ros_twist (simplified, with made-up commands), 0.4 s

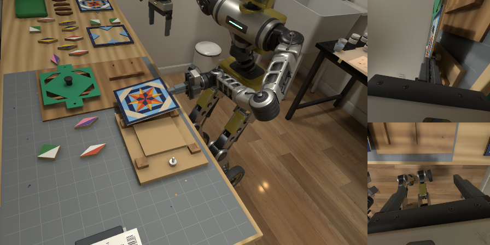R 324 -241 207, 0 0 -100, 0 -100 0, 110. L 446 30 85, 96 -23 -14, -14 4 -99, 2. Base. Camera 970 668 725, -50 -51 -69, -78 61 12

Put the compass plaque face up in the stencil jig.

right_twist: {linear: {x: 0.000, y: 0.000, z: 0.000}, angular: {x: 0.00, y: 0.00, z: 0.00}}
right_gripper: {position: 0.110}
left_twist: {linear: {x: 0.059, y: 0.261, z: 0.000}, angular: {x: 0.03, y: 0.00, z: -0.01}}
left_gripper: {position: 0.000}
cmd_vel: {linear: {x: 0.000, y: 0.000}, angular: {z: 0.000}}
